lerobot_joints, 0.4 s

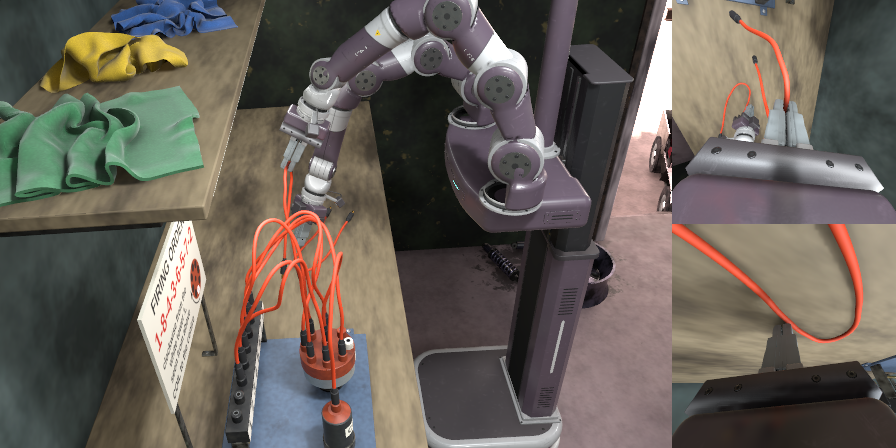R joints -7 57 34 71 -65 -13 39, 546 -83 843, 36 25 -90, -58 82 0, 1. L joints -17 17 9 101 -20 28 -66, 530 81 1186, 46 3 -88, 88 -16 46, 6. Torso joints 816. Base. Camera 409 1219 1831, 2 -81 -58, -100 2 -6
{"right_j1.pos": -7.0, "right_j2.pos": 56.6, "right_j3.pos": 34.4, "right_j4.pos": 71.0, "right_j5.pos": -65.2, "right_j6.pos": -13.1, "right_j7.pos": 38.9, "right_grip.pos": 1, "left_j1.pos": -17.3, "left_j2.pos": 16.6, "left_j3.pos": 9.5, "left_j4.pos": 100.8, "left_j5.pos": -20.3, "left_j6.pos": 28.3, "left_j7.pos": -65.8, "left_grip.pos": 7, "t1.pos": 816.4, "forward.pos": 0.0, "left.pos": 0.0, "turn_left.pos": 0.0}

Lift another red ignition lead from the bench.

{"right_j1.pos": -7.0, "right_j2.pos": 54.3, "right_j3.pos": 34.5, "right_j4.pos": 73.2, "right_j5.pos": -65.2, "right_j6.pos": -12.8, "right_j7.pos": 38.9, "right_grip.pos": 6, "left_j1.pos": -18.8, "left_j2.pos": 5.6, "left_j3.pos": 7.5, "left_j4.pos": 107.1, "left_j5.pos": -19.2, "left_j6.pos": 30.6, "left_j7.pos": -69.4, "left_grip.pos": 0, "t1.pos": 816.0, "forward.pos": 0.0, "left.pos": 0.0, "turn_left.pos": 0.0}
